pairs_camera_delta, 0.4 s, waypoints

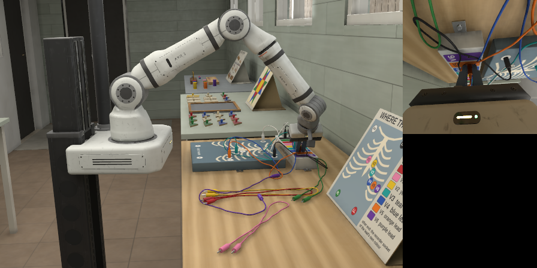R 362 52 1653, -1 61 79, -100 4 -4, 11. Base. Camera 1312, -3 -97 -23

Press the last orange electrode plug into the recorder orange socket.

position x=+1 y=-1 z=-1 rotation rx=-0.5 ry=+0.1 rz=-0.1 grip=+10
